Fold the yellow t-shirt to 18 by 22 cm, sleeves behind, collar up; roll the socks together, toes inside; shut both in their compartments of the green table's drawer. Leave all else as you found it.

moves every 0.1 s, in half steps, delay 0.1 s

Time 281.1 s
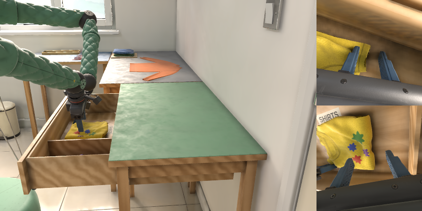C520 R421618515498595531508531405066e382509393 L394641572467593483480511597040e390520684

L496498514506502501500
L498496515504502500506
L499488513
L501480514
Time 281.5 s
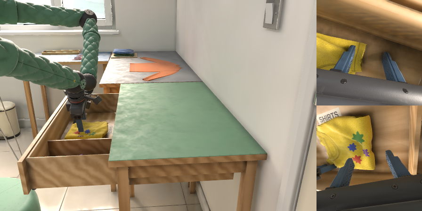C520 R421619515498595531508531405066e382509393 L394640575466593488482506598056e391518684

L508468518501498498500e495476513
L515454523499496495500
L523436528495492492500
L529426533494490490503
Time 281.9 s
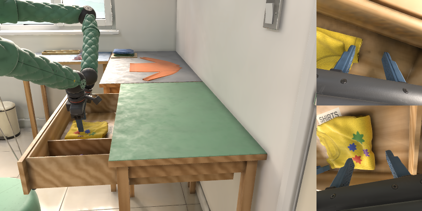C520 R421619515498595531508531405066e382509393 L397632579469594486480508598056e387511690

L535420535494488487500e463454550
L534422532494488487500e464454546
L530432527494488490500e467468541
Re508500510 L524444521495492492500e471476529
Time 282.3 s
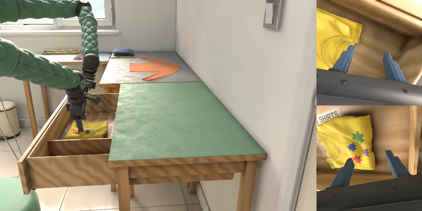C520 R421618515498595531508531405066e382508393 L404616586479596479472514595059e379501701

L512470514497496494500
L501492505499498497500
hold
hold
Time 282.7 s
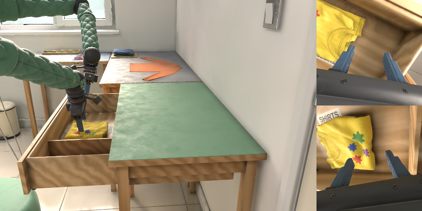C520 R421618515498595531508531405066e382509393 L406612587482596478471516594059e376499703

hold
hold
R493486500498494499497 L496492507501500498506
R488472500498486496494 L496484514501498498510
R483458501495480492500 L495478520502496497500
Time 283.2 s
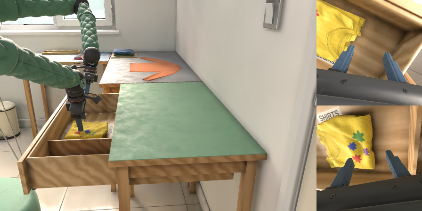C520 R420616515497595530513530405060e381507392 L406611589483596478470516594069e375498705

R480454502495476492497 L494476522503494495505
R478450501493472491500 L494470526503494495500
R475454499493472491500e504472505 L494468529503494495505
R475462499493470491500e506474506 L493468531502494492500
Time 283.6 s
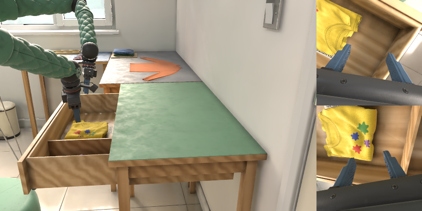C520 R416607515498597525532525408057e380502391 L405606594487597479467515593079e370495709

R471472502493470491494e508480507 L491466534502494492505
R467484501492468493500e512486512 L491464534504494493500
R461490503492468493497 L491464534504494493505
R453494505492468493500 L493462535505494491500
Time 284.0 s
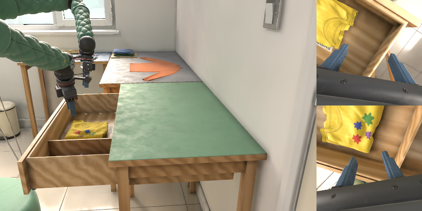C520 R410603515498598521550519416048e380499392 L404600600493598481464515592089e364492714

R444494509492466493497 L492462537505492491504e466482522
R438494510492462493500 L493462535504492493500e471478518
R437496512492462493497 L492466533504494493505e470484519
R435496512492460493500 L493466531504494493500
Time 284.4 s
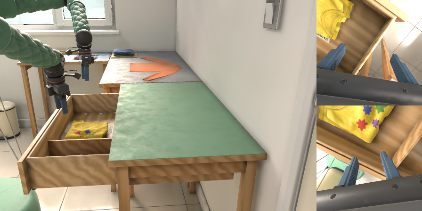C520 R399602516499599516571512431042e382497394 L403592607499599483460515590098e355487720

R435500512491460495497 L492470530504494493505
R438494514492460493500 L494468526503494495500
R441496514491462492497e535490539 L493472524503494495505
R449498512491464492500e535490539 L496478519
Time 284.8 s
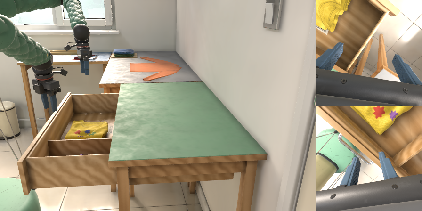C520 R385602520501600509590503456036e389495401 L402586614505599486456515589108e346485726

R456498511491466492500e534490541 L496482514502498497500e487510511
R460506509493466491500 L498488508e495514504
R464518509493466489500e530522536
R470530508493466489500e526542534
